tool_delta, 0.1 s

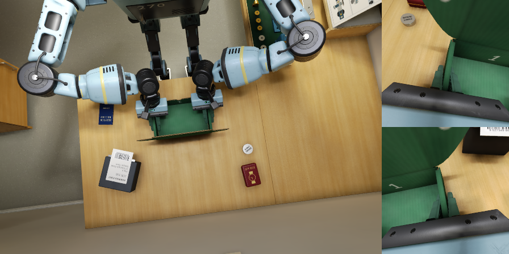R -142 925 122, 2 79 -62, -99 -7 -12, 13. L 67 924 152, 13 78 -61, -99 6 -13, 12. Base. Camera 1827, 0 99 13, 100 0 0

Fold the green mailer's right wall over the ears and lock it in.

R492501515498505500496 L501499502501503501520 B500500500
